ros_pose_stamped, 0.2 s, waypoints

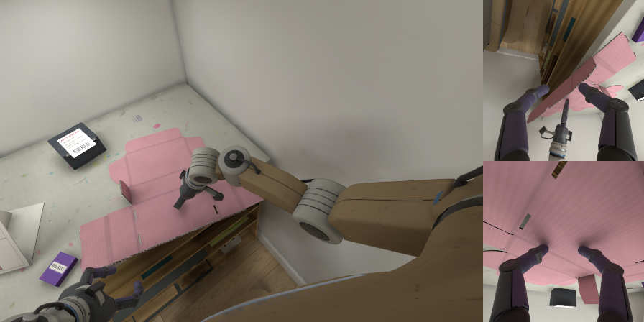R 485 -51 19, 37 24 -90, -60 80 -3, 48, tips 0 -33 146, 0 32 146. L 302 141 87, 45 -28 -85, 77 61 21, 47, tips 0 33 146, 0 -31 146. Base. Head -27 52. Camera 79 -34 655, 55 -28 -79, -46 -89 0
right_pose: {position: {x: 0.4854, y: -0.0513, z: 0.0195}, orientation: {x: -0.310, y: 0.924, z: 0.056, w: 0.218}}
right_gripper: {position: 0.0478}
right_thumb: {thumb_x: 0.0000, thumb_y: -0.0327, thumb_z: 0.1463}
right_index: {index_x: 0.0000, index_y: 0.0317, index_z: 0.1460}
left_pose: {position: {x: 0.3022, y: 0.1406, z: 0.0872}, orientation: {x: 0.442, y: 0.853, z: -0.022, w: 0.276}}
left_gripper: {position: 0.0475}
left_thumb: {thumb_x: 0.0000, thumb_y: 0.0326, thumb_z: 0.1459}
left_index: {index_x: 0.0000, index_y: -0.0315, index_z: 0.1464}
base: {forward: 0.0000, left: 0.0000, turn_left: 0.000}
head: {pan: -0.474, tilt: 0.905}

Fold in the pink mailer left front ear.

right_pose: {position: {x: 0.4823, y: -0.0533, z: 0.0052}, orientation: {x: -0.310, y: 0.925, z: 0.040, w: 0.214}}
right_gripper: {position: 0.0591}
right_thumb: {thumb_x: 0.0000, thumb_y: -0.0328, thumb_z: 0.1463}
right_index: {index_x: 0.0000, index_y: 0.0421, index_z: 0.1497}
left_pose: {position: {x: 0.3024, y: 0.1407, z: 0.0872}, orientation: {x: 0.442, y: 0.853, z: -0.022, w: 0.276}}
left_thumb: {thumb_x: 0.0000, thumb_y: 0.0324, thumb_z: 0.1458}
left_index: {index_x: 0.0000, index_y: -0.0310, index_z: 0.1465}
base: {forward: -0.0001, left: 0.0000, turn_left: 0.000}
